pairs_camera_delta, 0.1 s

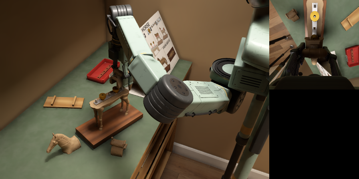R -49 -44 1021, -2 80 60, -70 -44 57, 55. Base. Camera 792, 2 -80 -60

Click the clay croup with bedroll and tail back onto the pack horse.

position x=-1 y=+14 z=+10 rotation rx=+0.9 ry=+0.0 rz=+0.9 grip=-9 | base forward=+0 left=+0 turn_left=+0.0
